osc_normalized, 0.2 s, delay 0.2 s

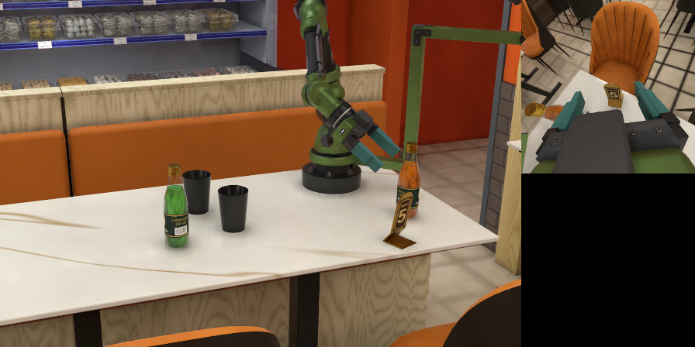R 307 234 955, 5 80 -59, 99 -10 -6, 94. Camera 1858 645 1477, -85 -40 -33, -42 91 0

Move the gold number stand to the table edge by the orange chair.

done
